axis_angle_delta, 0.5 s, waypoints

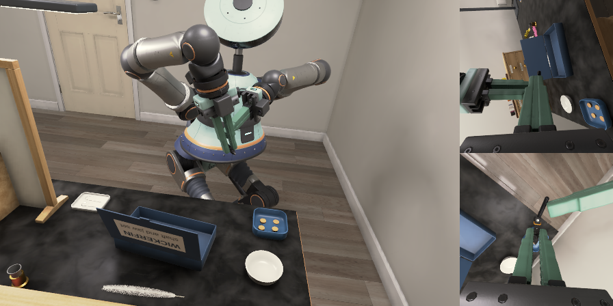R 446 -363 180, 8 32 -94, 15 93 33, 8. L 403 -334 190, 25 -89 -37, -8 36 -93, 0. Camera 867 -733 473, -65 58 -49, 63 77 8

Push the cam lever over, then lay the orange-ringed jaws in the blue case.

right position: 0.8 -4.1 -1.2; rotation: -0.58 -0.35 0.74 7.4; gripper: 0.0
left position: -0.5 5.6 1.6; rotation: 0.00 0.00 -1.00 0.5; gripper: 5.0
